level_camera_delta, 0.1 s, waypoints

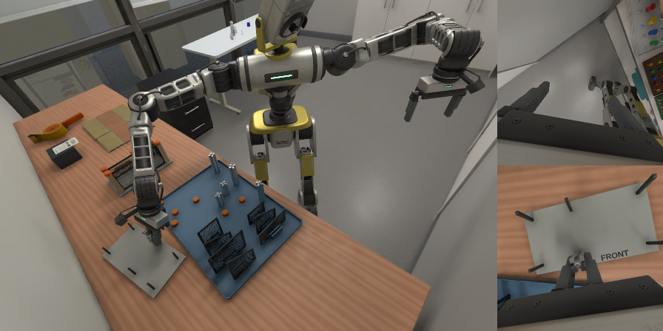R -405 680 380, -19 94 -29, -85 -1 53, 19. L 500 481 634, 0 100 0, -100 0 -3, 110. Base. Camera 1551, -9 70 71, 99 13 0

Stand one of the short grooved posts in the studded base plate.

R499500499500499498481 L501500500500500500500 B500500500
